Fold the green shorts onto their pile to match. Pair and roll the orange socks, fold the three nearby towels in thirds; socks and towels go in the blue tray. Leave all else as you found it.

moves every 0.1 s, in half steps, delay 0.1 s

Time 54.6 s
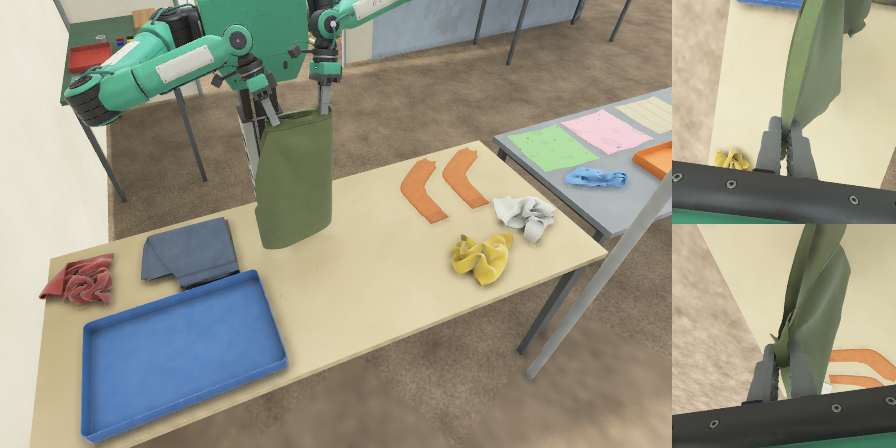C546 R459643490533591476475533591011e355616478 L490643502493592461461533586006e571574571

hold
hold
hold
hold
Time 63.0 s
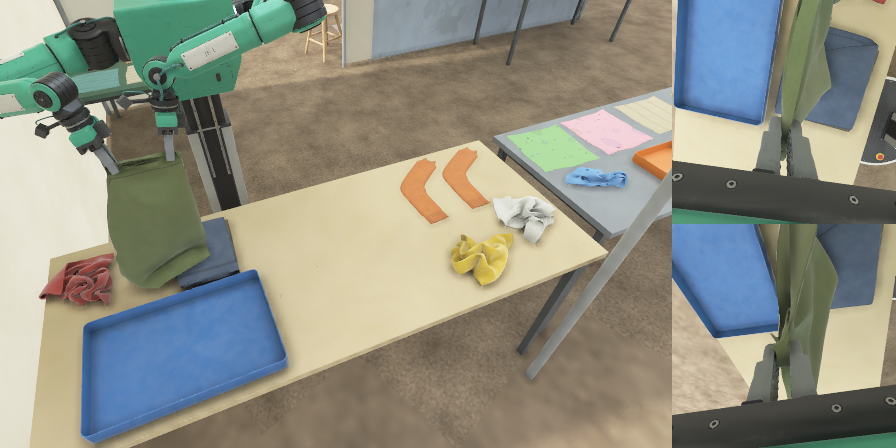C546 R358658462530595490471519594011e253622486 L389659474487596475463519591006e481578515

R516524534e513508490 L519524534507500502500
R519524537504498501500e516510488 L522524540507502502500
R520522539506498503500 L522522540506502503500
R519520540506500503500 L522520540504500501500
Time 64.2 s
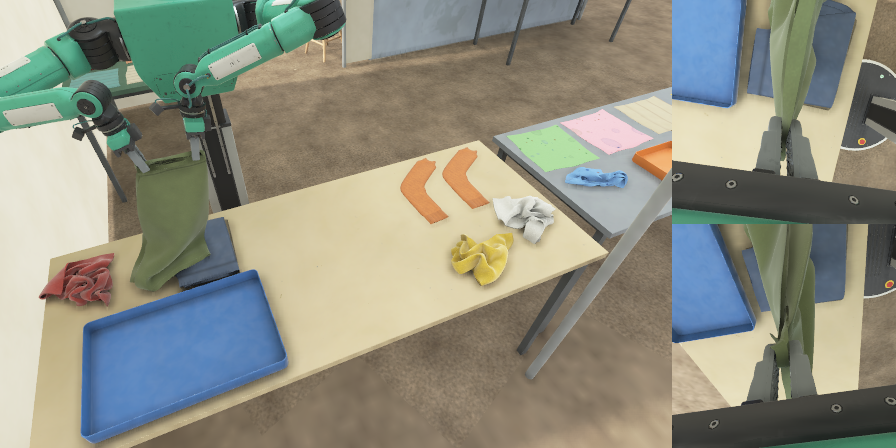C546 R367669478526596498468510594011e260627480 L398669490484597483464510593006e491583519

hold
hold
hold
hold
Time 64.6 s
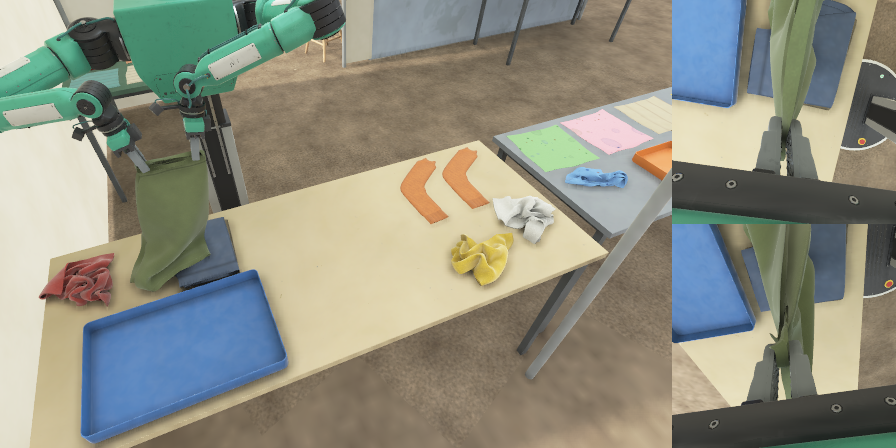C546 R367669478527596498468510594011e260627480 L398669490484597483464510593006e491583519

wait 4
R500496503 L501496501
R496484499 L499486499
R493470493 L494472494
R488452484 L488452487
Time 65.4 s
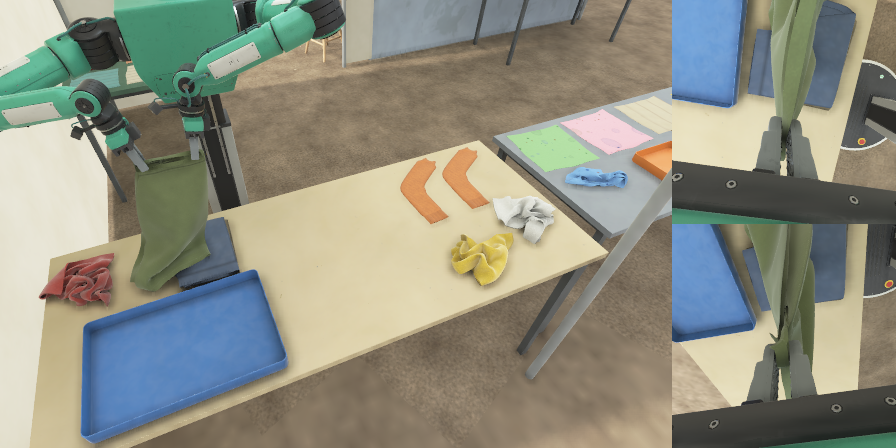C546 R366665477527596498468510594011e259626480 L397666488484597483464510593006e491582519

R482438478 L483438480e486472503
R479428476 L482428476e483468503
R479428476 L481426474e482472501
R483438480 L483436480e483478500
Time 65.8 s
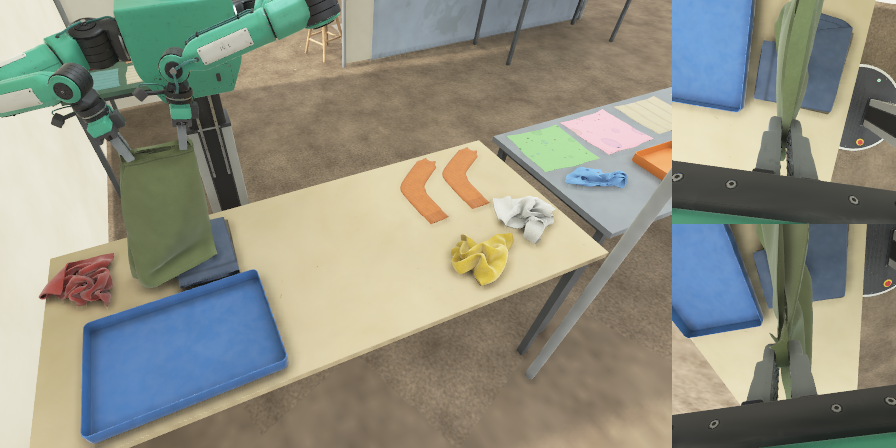C546 R362652472527596498468510594011e257620482 L393653483484597483464510593006e487576519

R488450484 L489450486e486484500
R493468493 L496468493
R501484504501500501500 L503486503501500501500
R510494516503500503500 L511496517503500500500
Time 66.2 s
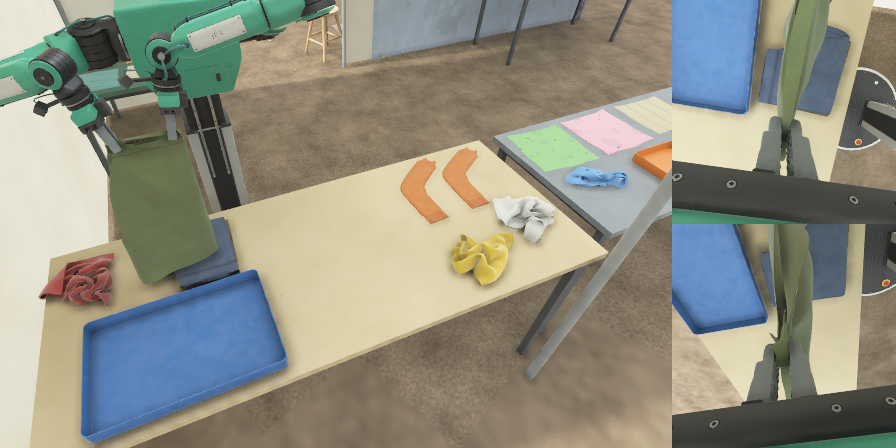C546 R360645470526597499468509594011e257617482 L391646481484597484464509593006e486573520

R518496527504498501500 L519498529504500501500
R523498539506498503500 L525498540506502503500
R527498549508498503500 L529500550508502503500
R533500557510498504500 L534500559511502503500
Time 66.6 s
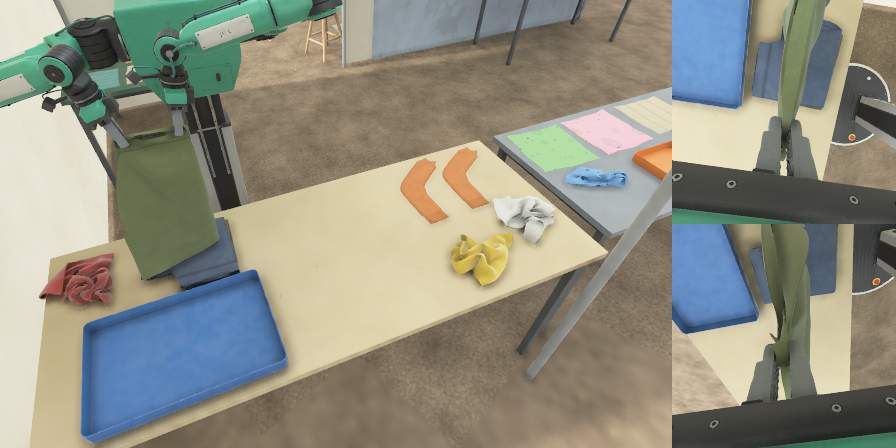C546 R364646476525597504467505594011e262618478 L396646488482598488465505594006e492574523

R537500564511496506500 L538500563513502504500e545512529
R538500569513496504500 L541500569514504506500e550512535
R542498573514496506500 L542500573514504506500e554516539
R544498577514496506500e567496463 L544500574514502506500e556520543
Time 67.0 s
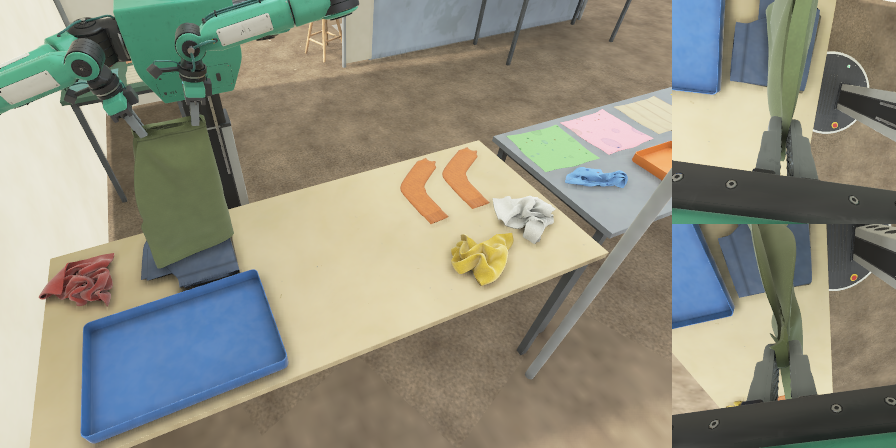C546 R373646490521597513464495593011e273618470 L404646502478598498467495594006e503577531

R545500579514496506500e571496465 L547500577515502505500e553520546
R544500577514496506500 L545498576515504505500e551520548
R544500577514496506500 L544498574515504505500
R542498576514496506500 L542498573514504503500
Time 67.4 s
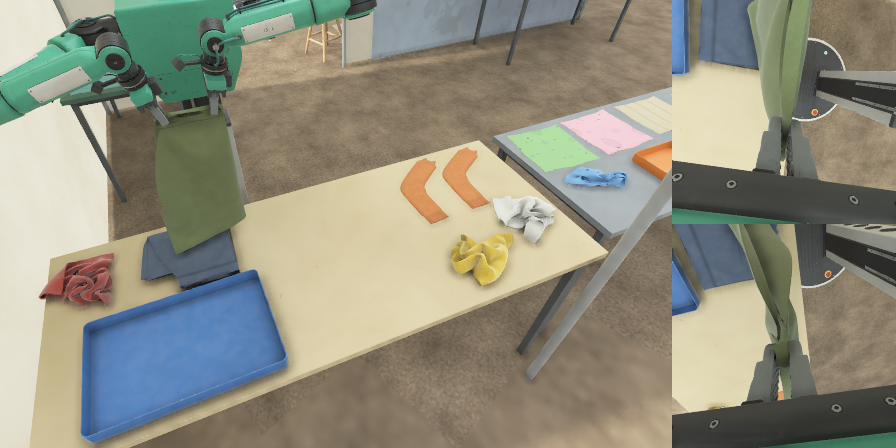C546 R383646506517596524462484591011e289617463 L414646517475596509470484594006e515581541

R540498570513498504500 L541500569513504504500
R534498564513498504500 L537500564513502504500
R531498559513496504500 L531498559513502504500
R525498549510496504500 L526498547510502502500e526510542
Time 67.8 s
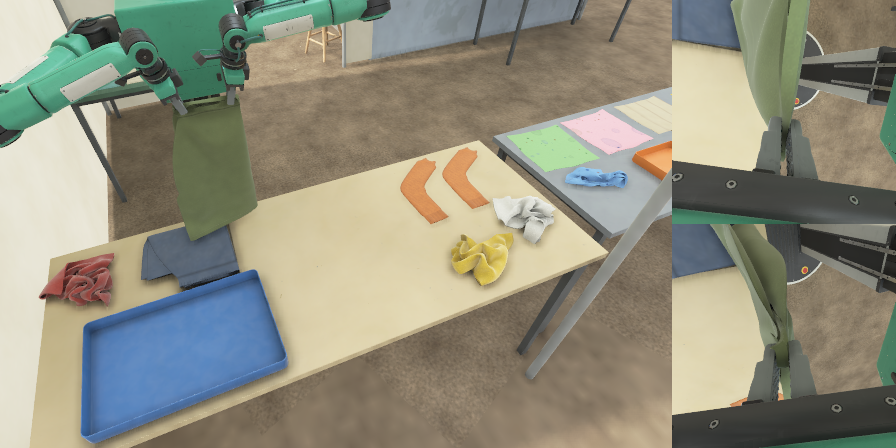C546 R391646519513594533461475588011e305618458 L423647531472594518472474593006e525586552

R519500540507498502500 L520498539507502502500
R512498530506500500500 L514498529506502500500
R507498519504500501500 L508498517504502501500
R501498510 L503498509
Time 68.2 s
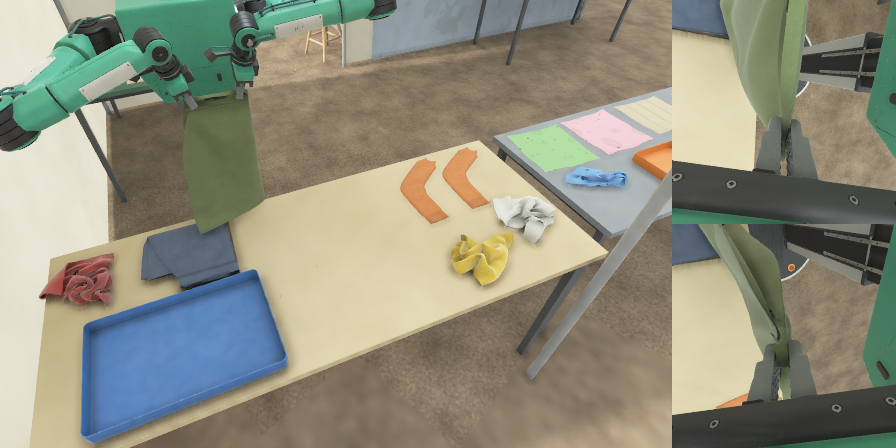C546 R395646525511592537460470587011e313619457 L427647537470593522474470592006e528587558

L500498503501500499500
L499498501
hold
hold
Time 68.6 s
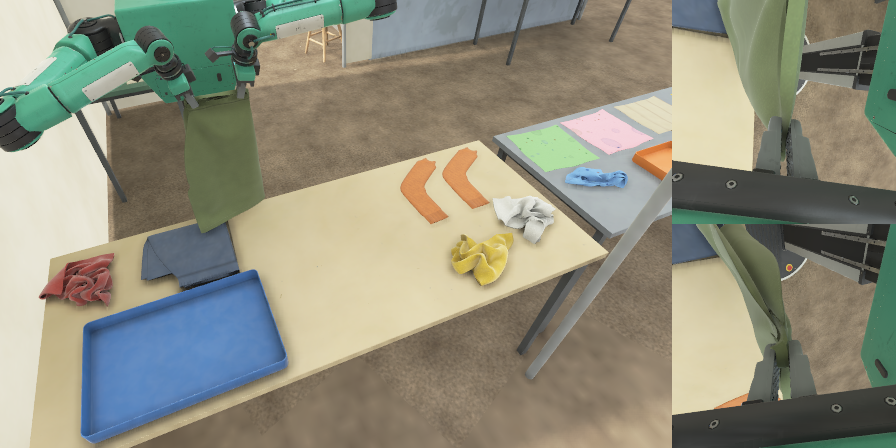C546 R395646525511592537460470587011e313619457 L427647537471593522474470592006e528587559

B500507500
B500519500
B501534500
B501546500
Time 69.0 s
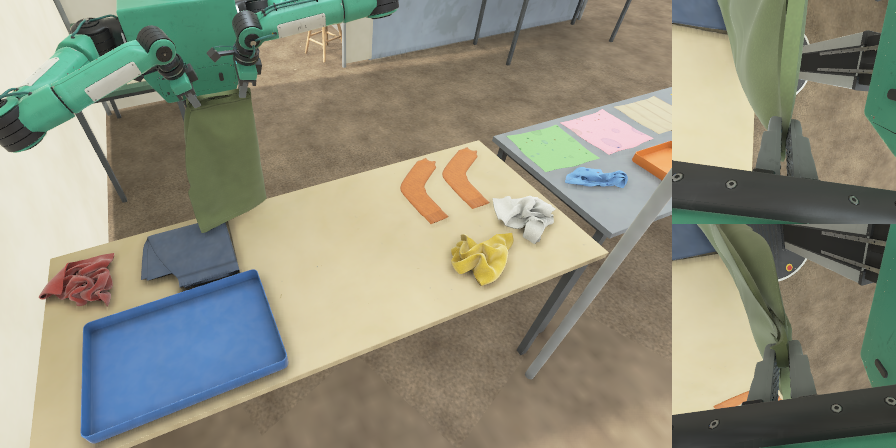C546 R403646528512592537460470587011e320619460 L434646540472593522474470592006e535587561

B501555500
B500559500
B501559500
B501554500
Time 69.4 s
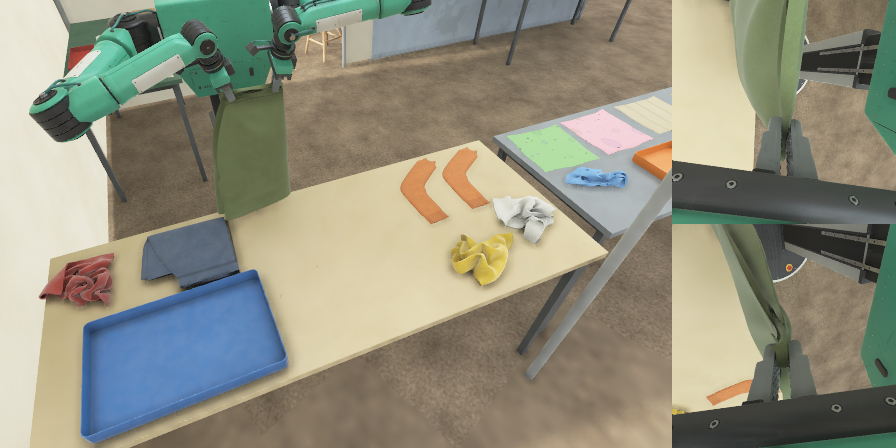C546 R427646536511592537460470587011e344619468 L458647548471593522474470592006e559587569

B501546500
B500535500
B500522500
B500508500
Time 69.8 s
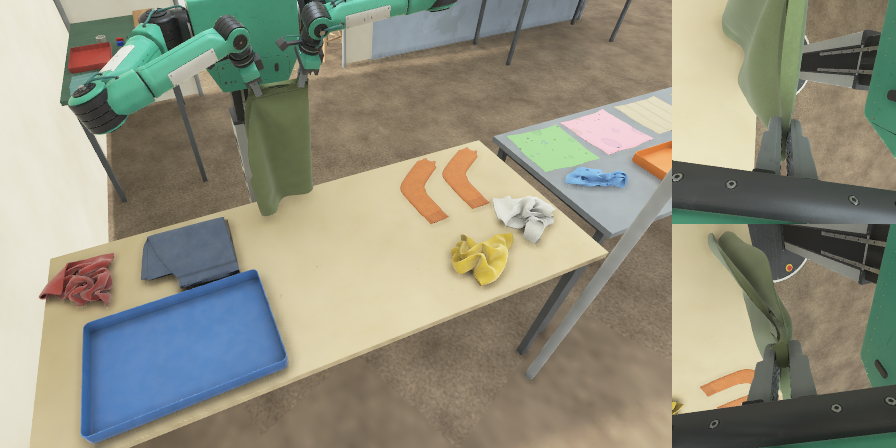C546 R442646542511592537461470587011e358619473 L474647553471593522474470592006e573587574

hold
hold
hold
hold
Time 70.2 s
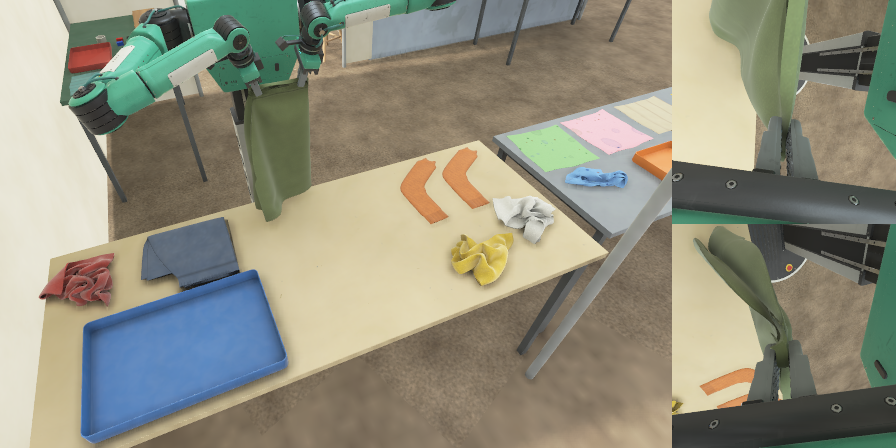C546 R440646541511592537460470587011e358619473 L471647552471593522474470592006e574587574

hold
hold
hold
hold
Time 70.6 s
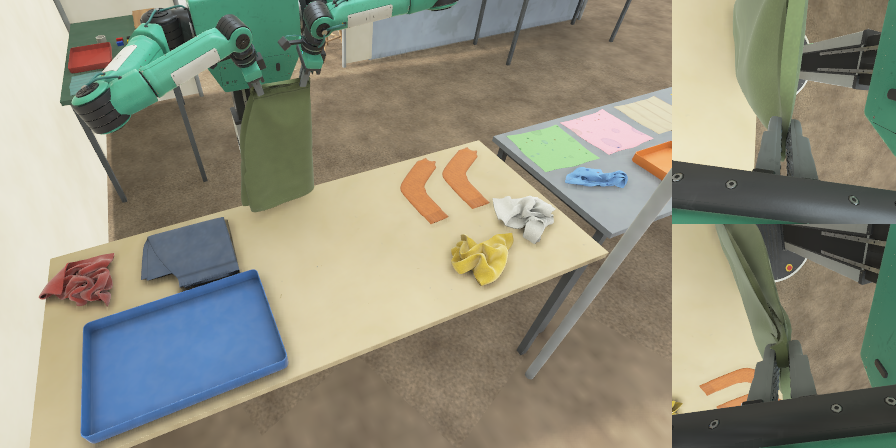C546 R441646541511592537460470587011e359619473 L473647553471593522474470592006e574587575

hold
R497498503 L497498503
hold
R499512504 L500512503
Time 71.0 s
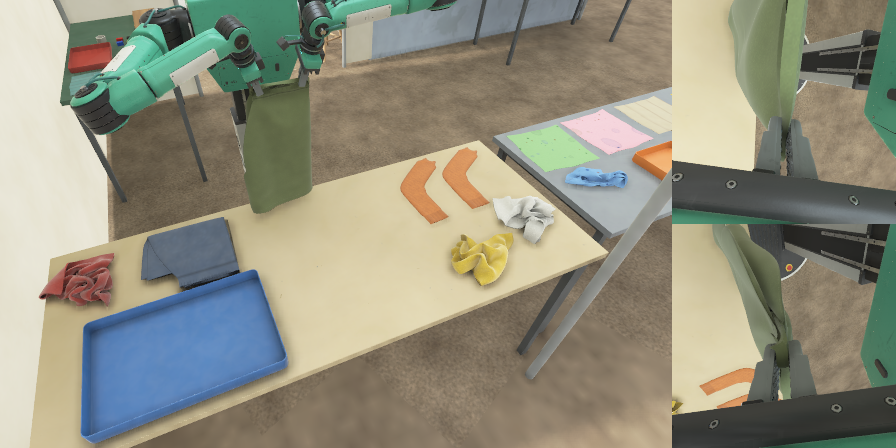C546 R441646541511592537460470587011e359619473 L472647553471593522474470592006e574587575

R499532504 L499532504
R497548503 L497548503
R499554501 L497554500
R502552493499500499500 L502550493499500499500
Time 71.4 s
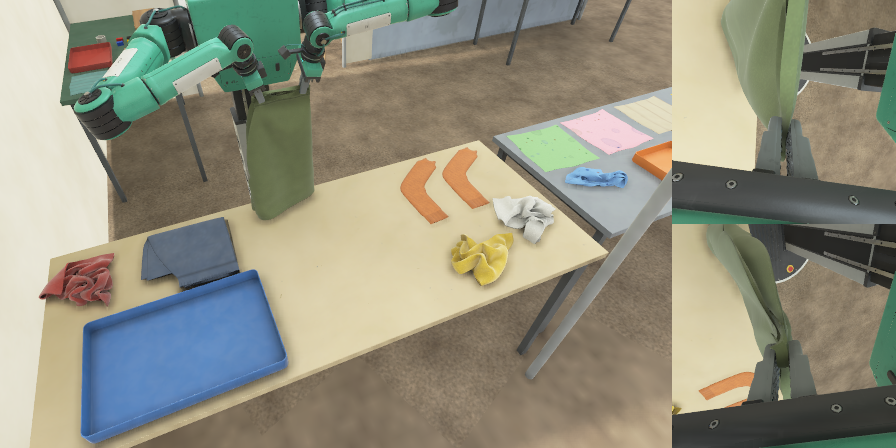C546 R441657541511592537460470587011e358625474 L472657553471593522474470592006e574593572

R506544480494502497500 L506542480496500499500e500518492
R512536466492502497500 L512536466493498498500e501516496
R515532455492502497500 L518534455492498497500e501516496
R519532448492502497500 L519534448490498496500e502514493
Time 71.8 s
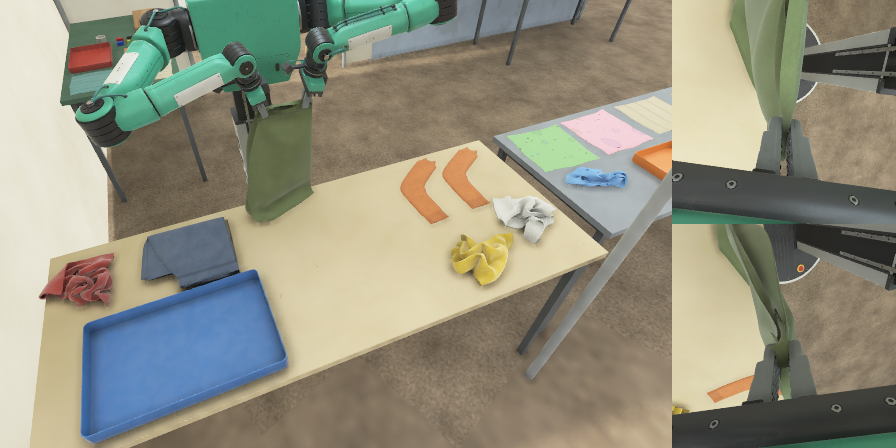C546 R444666533513594532461475589011e355629475 L475666545472595517472475593006e574597571

R519534445492502497500 L519532445490498496500e500516492
R518532449492502497500 L518532449492498497500e496516490
R516534454 L518534455
R516536456496502499500 L516536456
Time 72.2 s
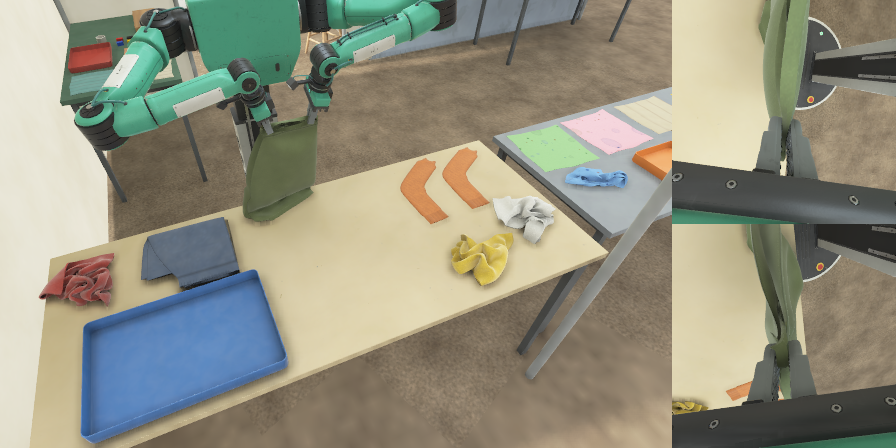C546 R448673522515595528462480590011e353632475 L479673533474596513471479593006e574600569

R516540456 L518540455499498499500
R516544454 L518546452496500499500
R516548451499500499500 L518548452496500499500
R518548449 L518548452e492520480
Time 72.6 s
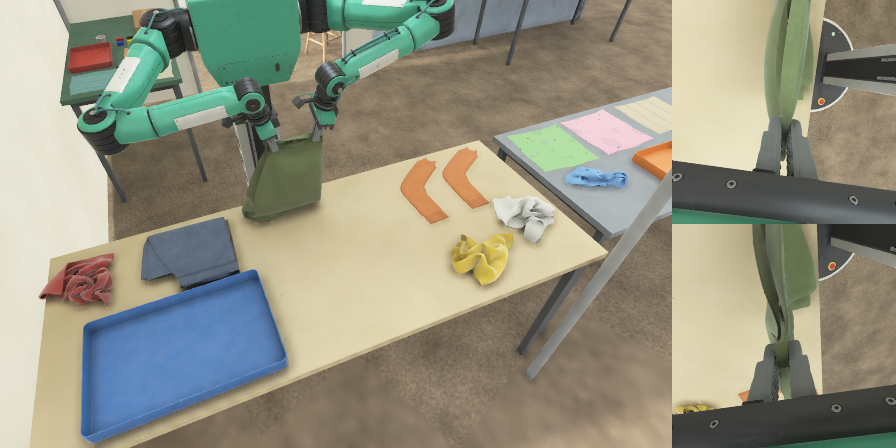C546 R452682512515595527462481590011e353637477 L483683524474596512471481594006e573606566

R518548452497502500500 L518548452
R518548452 L519548451
R518548452 L518548452
R516546454499500499500 L518546455497498500500
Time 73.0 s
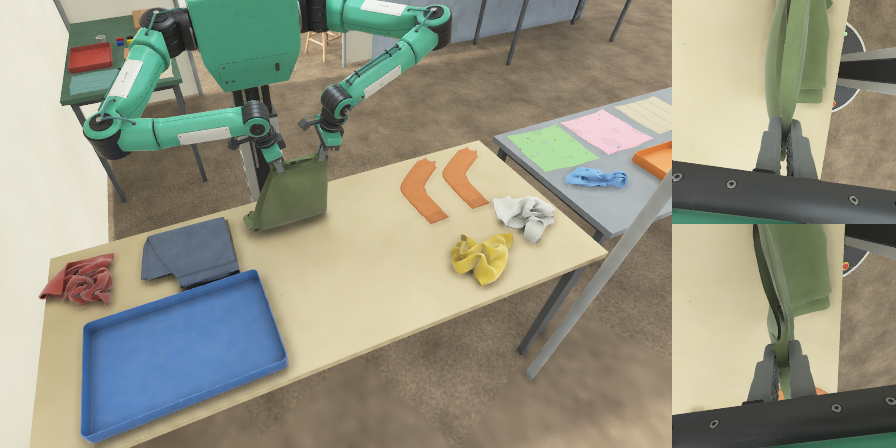C546 R456694501515595526462481591011e355641478 L487694513474596512471481594006e570611561

R516544456497500497500 L516544456
R515540461 L515540461e486522480
R513536465 L513536465499500499500e485518478
R510530470 L512532469e485514478
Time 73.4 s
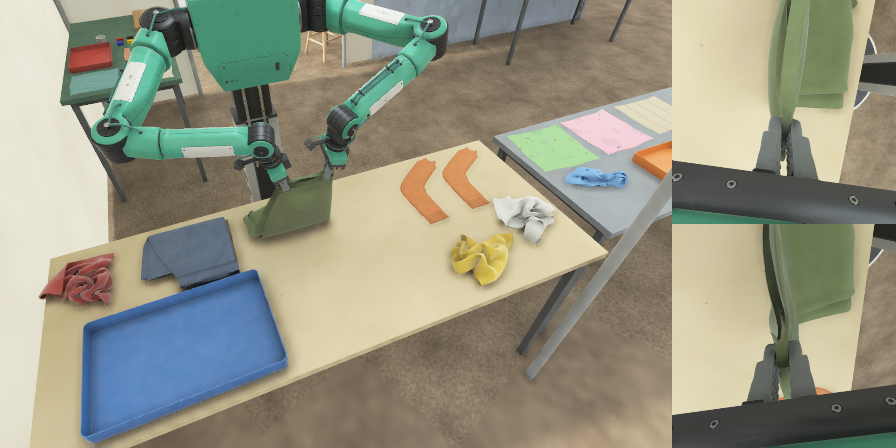C546 R460704491516595525462483591011e357644478 L491704503474596510470482594006e568616557

R508526476 L509528475499500499500e488520484
R506516480 L507516482e492512489
R503512489e510502499 L504512490
R500506497 L501504496
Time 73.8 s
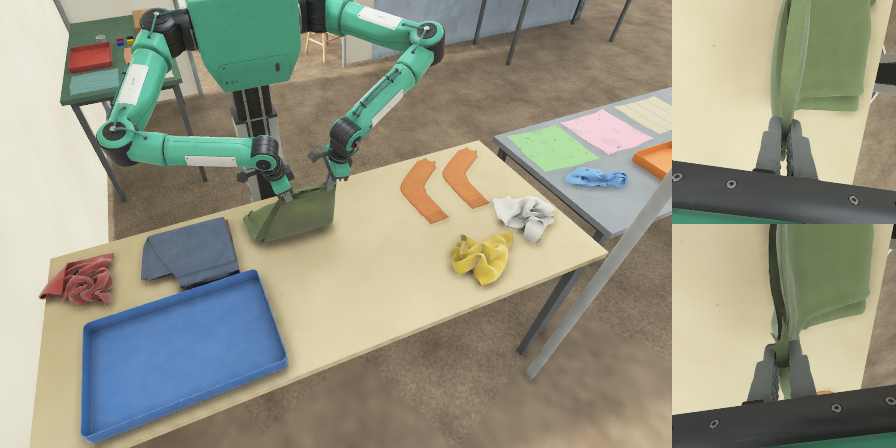C546 R461708487517595525462483591011e359646478 L492708499475596510470482594006e566619555

R500498500497500500500
hold
R499496501
L499498501
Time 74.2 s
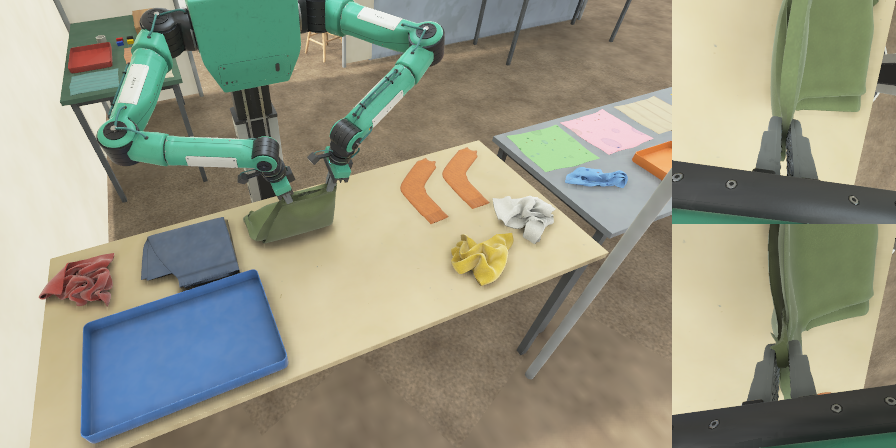C546 R461708487516596524462484591011e359646478 L492708499475596510470483594006e566618555

hold
hold
L497498503
hold
hold
L499498501
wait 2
L499496501
R499496501e503506500 Le500510500
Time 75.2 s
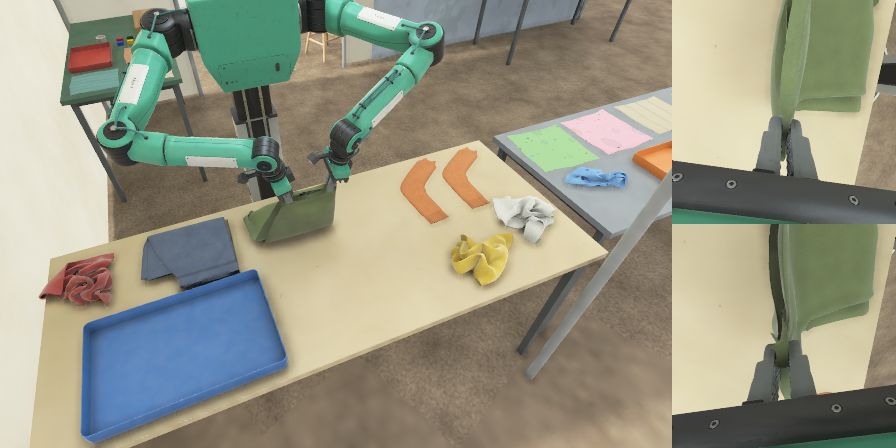C546 R461708487516596524462483591011e359646478 L492708499475596510470482594006e565618555

Re503508497 Le501514501
Re501512496 Le501514501
Re501514496 Le501512501
R499496501e501516496 Le501514501
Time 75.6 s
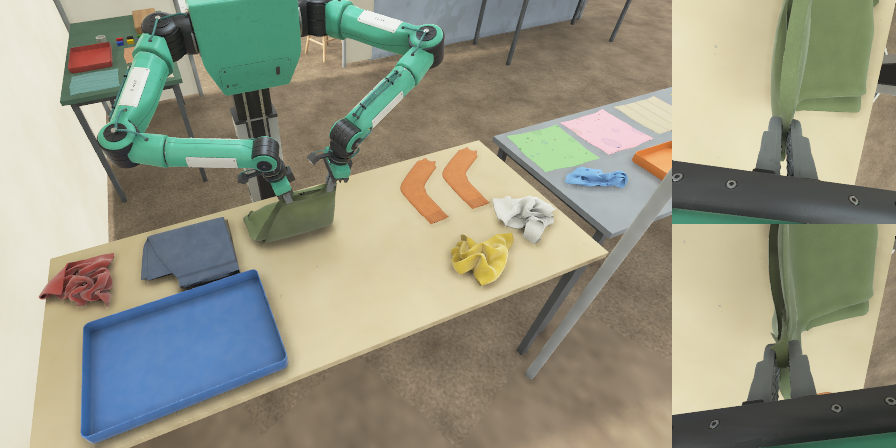C546 R461708487517596524462484591011e359648478 L492708498475596510470483594006e566621555

Re501516496 Le501518501
Re501518496 Le503520503
Re503520494 Le503520503
Re503522494 Le503522503
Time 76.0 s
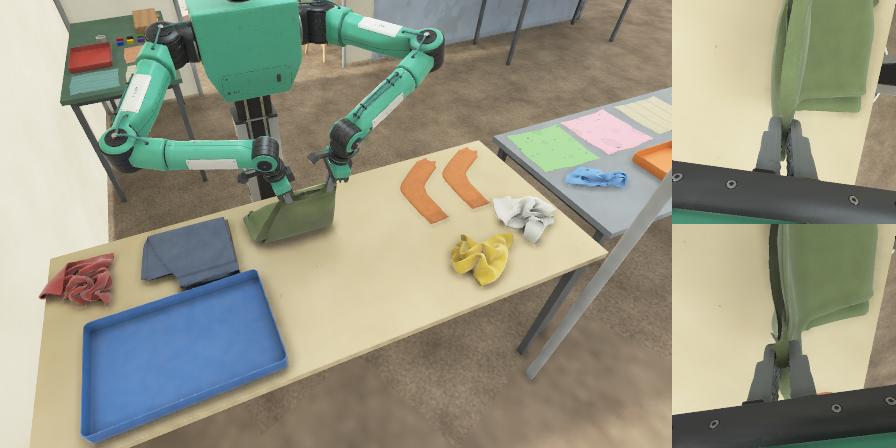C546 R461708487517596524462484591011e359652477 L492708499475596510470483594006e567625557

R499496501e503522494 Le503522503
Re503522494 Le500522503
Re503524494 Le501524504
Re503524494 Le501526504
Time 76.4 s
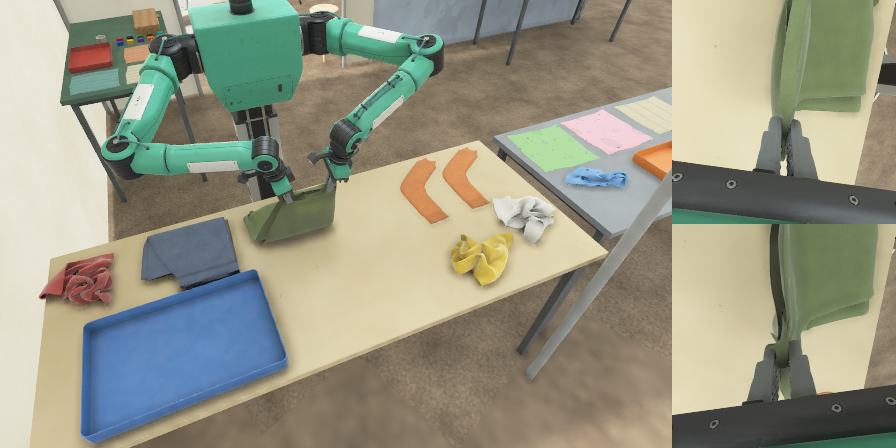C546 R461708487516596524462484591011e359657476 L492708499475596510470483594006e568629558

Re504524496 Le500526503
R499498501e504524496 Le500524503
Re504522496 Le499524501
Re504520496 Le499522501
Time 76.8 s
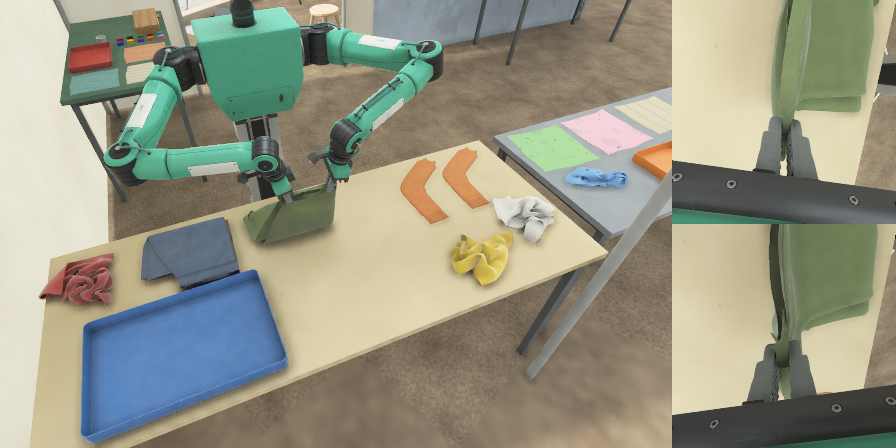C546 R461708487516596524462484591011e359662475 L492708499475596510470483594006e568634559

R499498501e504516499 L499498501e499518501
Re504514499 Le499516499
Re504512499 L499500501e499514499
Re504512499 Le499512499
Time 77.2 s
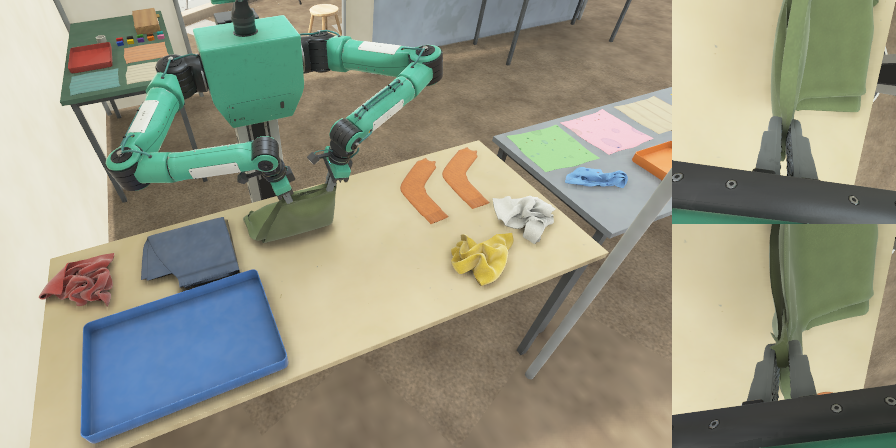C546 R461708487516596524462484591011e359664474 L492708499475596510470483594006e568637560

hold
hold
hold
hold
R497500503
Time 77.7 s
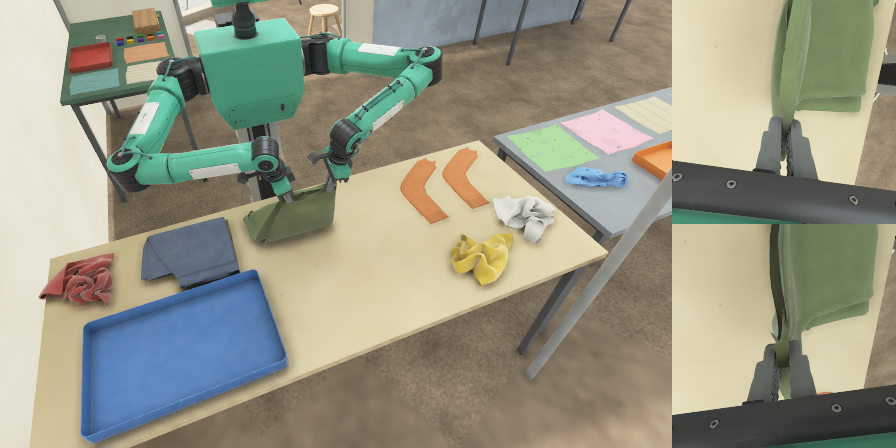C546 R461708487516596524462483591011e359665474 L492708499475596510470483594006e568638560

R496500504 L496500504 B501500500
R496498507 L494500508 B503501500
R493498510 L494498511 B505501500
R493500513 L493498513 B507501500
R490500515 L490498515 B508502500
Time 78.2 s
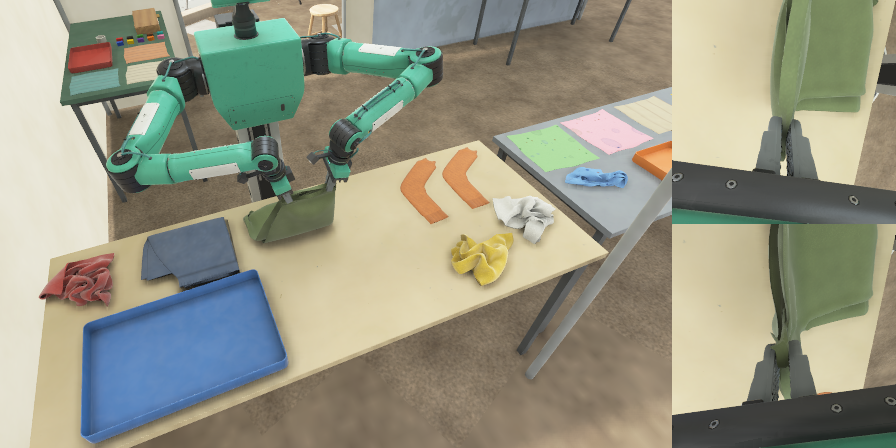C546 R461708487516596524462484591011e359665473 L492708499475596510470483594006e570638558

R487498518 L487498518 B510502500
R487496524 L487498521 B511502500
R487498524 L487498524 B513503500
R483500525 L484500527 B514503500
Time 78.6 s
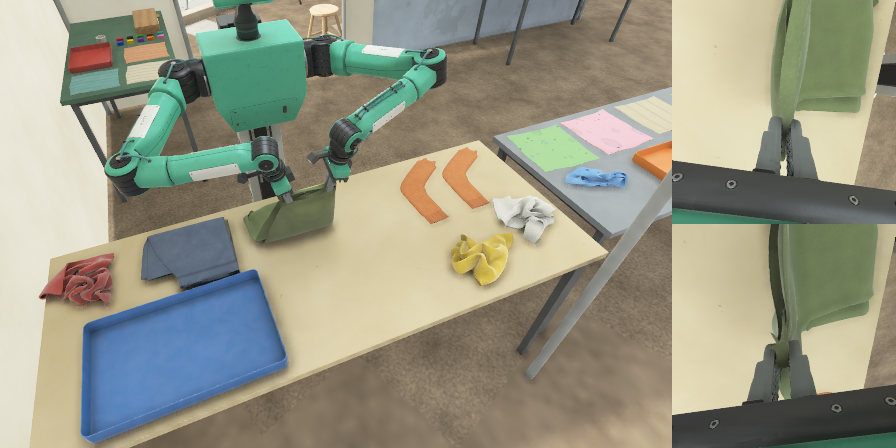C546 R461708488516596524462484591011e360666469 L492708499475596510470483594006e573638555

R484498527 L484498527 B515503500
R482498528 L482498528 B515503500
R481498529 L481498529 B515503500
R480498531 L480498531 B516503500
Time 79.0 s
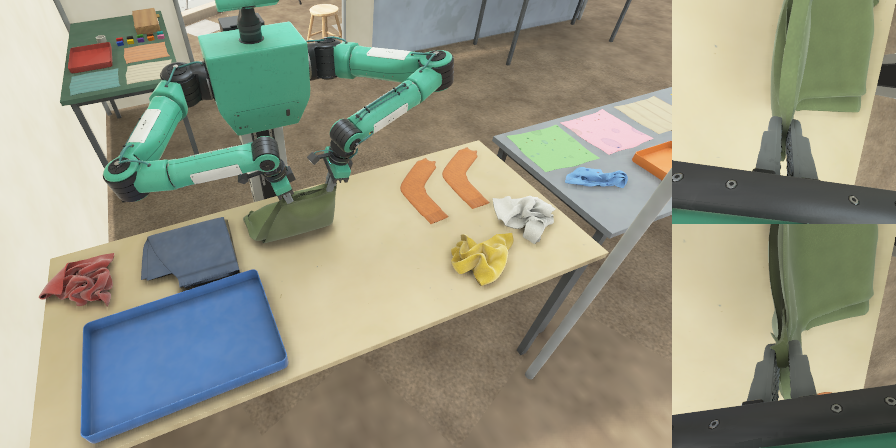C546 R461708487516596524462484591011e360666464 L492708499475596510470483594006e577638551

R481498529 L481498529e496492499 B516503500
R482498528 L481498529e497490500 B516503500
R482496528 L482498528e501500501 B515503500
R483496525 L482498528e499500499 B515503500
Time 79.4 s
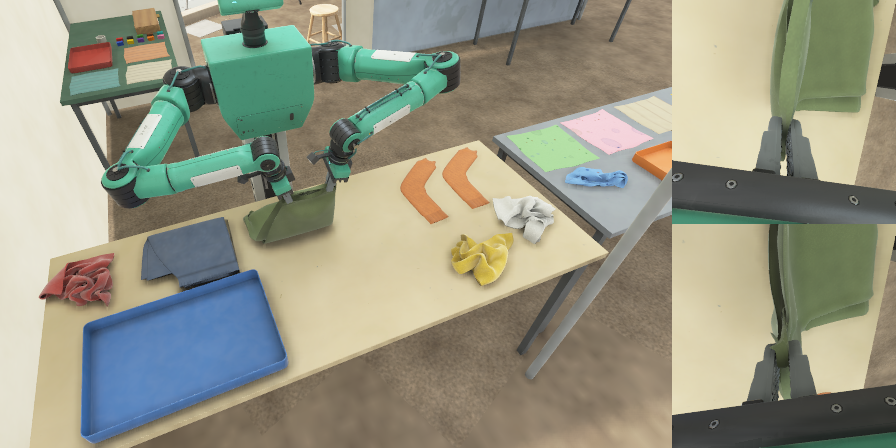C546 R461708487517596524462484591011e361667458 L492708499475596510470483594006e581636545

R483498525 L484500527e497498497 B514503500
R484498524 L485498522e497500497 B512503500
R487498521 L487498521 B510502500
R488498520 L488498520 B509502500
